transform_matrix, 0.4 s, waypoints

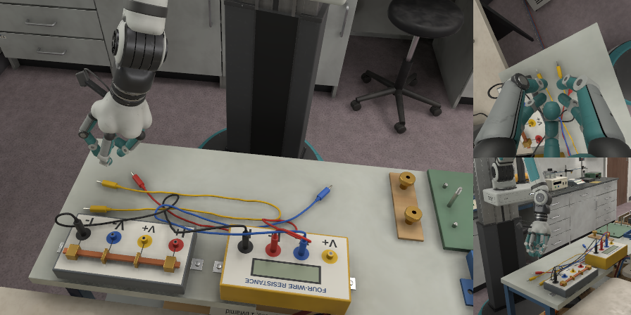R 605 -128 123, 17 -32 -93, -37 86 -36, 28, tips 0 -26 146, 25 -8 147, 11 15 146, 12 -17 93, -17 -6 146. Base. Camera 1047 287 739, -63 -22 -75, -34 94 1
matrix: -0.913 -0.370 0.171 0.605 -0.407 0.857 -0.318 -0.128 -0.029 -0.360 -0.933 0.123; gripper: 0.028; thumb: 0.000 -0.026 0.146; index: 0.025 -0.008 0.147; middle: 0.011 0.015 0.146; ring: 0.012 -0.017 0.093; little: -0.017 -0.006 0.146
base: 0.000 0.000 0.000

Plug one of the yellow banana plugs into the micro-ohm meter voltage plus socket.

matrix: -0.828 -0.557 0.062 0.604 -0.519 0.721 -0.459 -0.157 0.211 -0.413 -0.886 0.081; index: 0.026 -0.009 0.147
